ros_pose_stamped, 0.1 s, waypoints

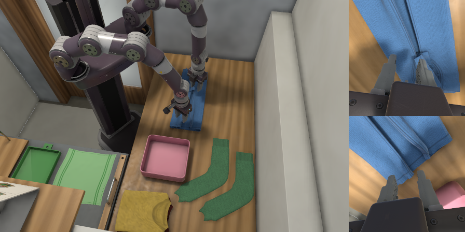R 455 90 882, 1 1 -100, 100 4 1, 36. L 380 287 893, 0 1 -100, -100 -3 0, 36. Base. Camera 938 -443 1957, -40 40 -83, 72 70 -1
right_pose: {position: {x: 0.4553, y: 0.0897, z: 0.8819}, orientation: {x: 0.693, y: 0.721, z: 0.007, w: 0.003}}
right_gripper: {position: 0.0360}
left_pose: {position: {x: 0.3798, y: 0.2868, z: 0.8932}, orientation: {x: -0.718, y: 0.696, z: 0.004, w: 0.001}}
left_gripper: {position: 0.0361}
base: {forward: 0.0000, left: 0.0000, turn_left: 0.000}

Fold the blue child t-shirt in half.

right_pose: {position: {x: 0.4472, y: 0.0852, z: 0.8752}, orientation: {x: 0.763, y: 0.646, z: 0.005, w: 0.000}}
right_gripper: {position: 0.0390}
left_pose: {position: {x: 0.4129, y: 0.2648, z: 0.8880}, orientation: {x: -0.643, y: 0.766, z: -0.003, w: 0.004}}
left_gripper: {position: 0.0391}
base: {forward: -0.0003, left: 0.0000, turn_left: 0.001}
